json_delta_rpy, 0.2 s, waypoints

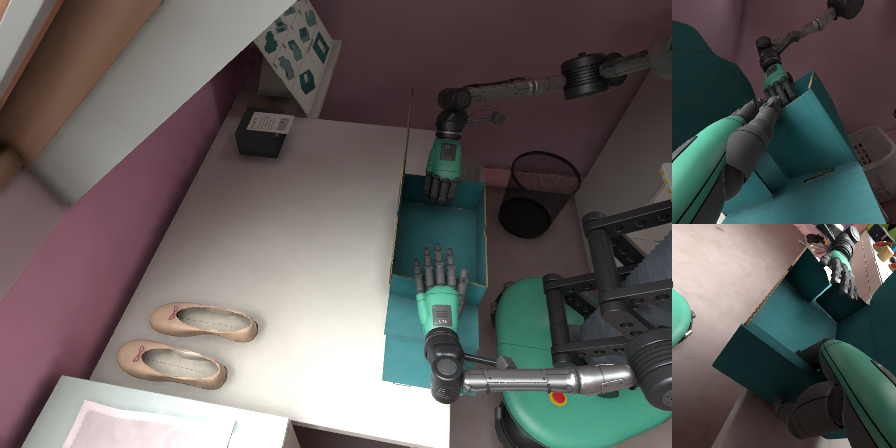R 481 -132 739, 0 0 -100, -1 100 0, 8, tips 16 46 120, 21 68 124, 4 70 123, -12 71 121, -27 73 109. L 474 145 719, -1 -62 -78, -14 78 -61, 28, tips 52 -105 74, 27 -143 97, 4 -153 102, -18 -145 98, -40 -123 85. Base. Camera 595 624 1539, 13 -61 -78, -98 -18 -2

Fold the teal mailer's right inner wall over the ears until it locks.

{"right": {"position": {"x": 0.0, "y": 1.9, "z": 0.4}, "rotation": {"roll": 0.2, "pitch": 0.0, "yaw": 0.0}, "grip": 0.00, "thumb": {"thumb_x": 5.0, "thumb_y": 32.0, "thumb_z": -22.0}, "index": {"index_x": -1.0, "index_y": -22.0, "index_z": -9.0}, "middle": {"middle_x": 0.0, "middle_y": -9.5, "middle_z": -2.4}, "ring": {"ring_x": 0.0, "ring_y": -6.0, "ring_z": -1.0}, "little": {"little_x": 0.0, "little_y": -1.7, "little_z": 0.0}}, "left": {"position": {"x": -0.5, "y": 0.2, "z": -1.7}, "rotation": {"roll": 0.2, "pitch": 0.2, "yaw": 0.1}, "grip": 0.30, "thumb": {"thumb_x": -1.0, "thumb_y": 0.0, "thumb_z": 1.0}, "index": {"index_x": 0.1, "index_y": 0.2, "index_z": 0.4}, "middle": {"middle_x": 0.1, "middle_y": 0.8, "middle_z": 0.6}, "ring": {"ring_x": -0.1, "ring_y": -0.1, "ring_z": -0.1}, "little": {"little_x": -0.1, "little_y": 0.3, "little_z": 0.3}}, "base": {"forward": 0.0, "left": 0.1, "turn_left": 0.0}}
